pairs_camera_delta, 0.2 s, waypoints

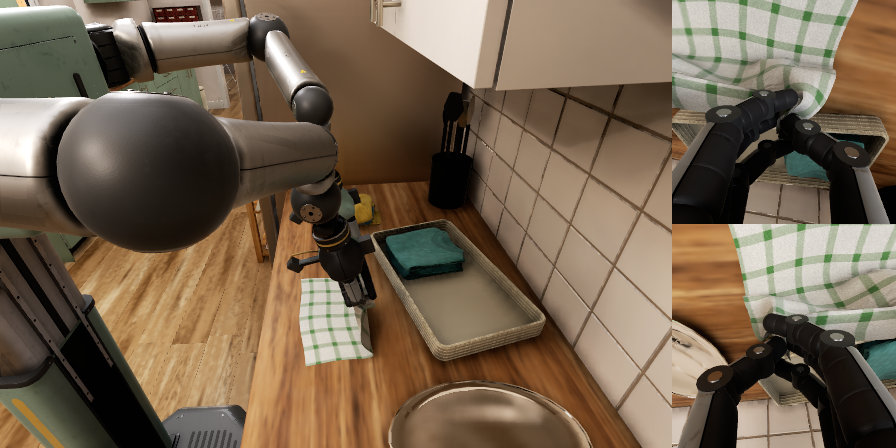R 45 135 678, 32 74 59, -10 -59 80, 0, tips 0 -7 144, 23 -7 143, 0 8 149, -23 -5 144. L 30 53 797, 30 83 47, -13 -45 88, 0, tips 0 6 144, 23 2 144, 0 -12 148, -23 6 143. Base. Camera 1524, -4 -83 -55

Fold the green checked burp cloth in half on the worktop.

R: position x=-11 y=+4 z=+1 rotation rx=+1.1 ry=+1.7 rz=-2.6 thumb thumb_x=+0 thumb_y=+10 thumb_z=-5 index index_x=+0 index_y=+1 index_z=+1 middle middle_x=+0 middle_y=-16 middle_z=-6 ring ring_x=+0 ring_y=-1 ring_z=-1 | L: position x=-11 y=+4 z=+2 rotation rx=-0.9 ry=+1.6 rz=-2.4 thumb thumb_x=+0 thumb_y=-13 thumb_z=-7 index index_x=+0 index_y=+2 index_z=-2 middle middle_x=+0 middle_y=+15 middle_z=-6 ring ring_x=+0 ring_y=+0 ring_z=+0 | base forward=+0 left=+0 turn_left=+0.0
